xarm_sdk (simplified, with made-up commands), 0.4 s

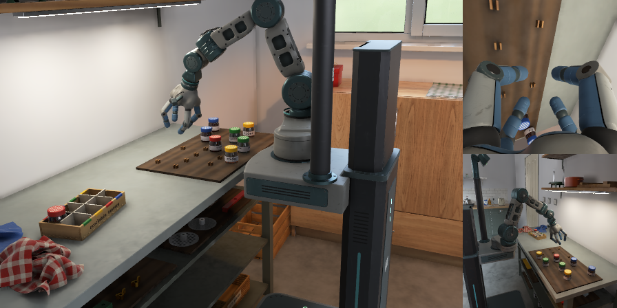R 553 -116 139, 41 -10 -90, 69 -61 38, 57, tips 0 -38 158, 38 0 158, 0 38 157, -38 0 157. Base. Camera -393 1319 592, 43 -84 -32, -90 -44 -3
arm.set_servo_cartesian([552.8, -115.9, 139.1, 157.1, -10.7, 53.0])
arm.set_gripper_position(300)
arm.move_thumb(0.0, -37.9, 157.7)
arm.move_index(37.7, 0.0, 157.6)
arm.move_middle(0.0, 37.7, 157.3)
arm.move_ring(-37.8, 0.0, 157.2)
base.move(0.0, 0.0, 0.0)

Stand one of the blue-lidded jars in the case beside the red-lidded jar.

arm.set_servo_cartesian([553.8, -219.6, 127.0, 165.1, -5.8, 52.3])
arm.move_thumb(0.0, -37.7, 157.6)
arm.move_index(37.8, 0.0, 157.6)
arm.move_middle(0.0, 37.8, 157.2)
arm.move_ring(-37.9, 0.0, 157.1)
